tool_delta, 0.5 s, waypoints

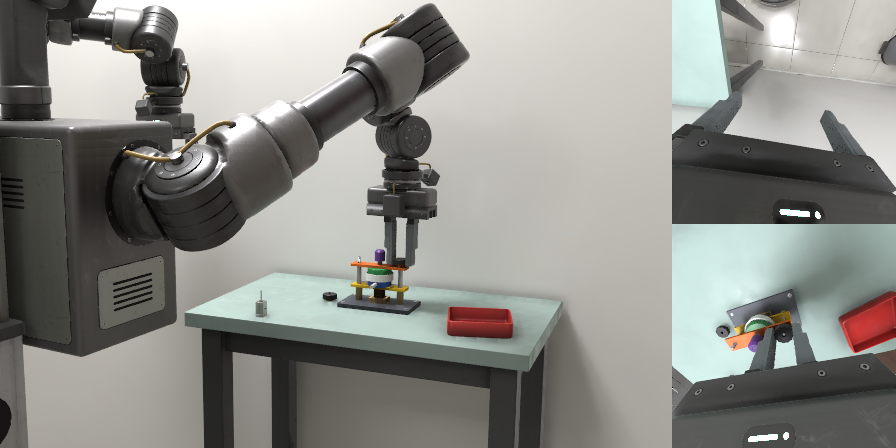R 113 289 1410, 0 100 0, 89 0 -46, 24. L -329 172 1630, 0 100 0, -87 0 48, 110. Base. Camera 379, 0 16 99, 100 -1 0

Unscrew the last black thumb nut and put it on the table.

R501500499500500366476 L500500500 B500500500
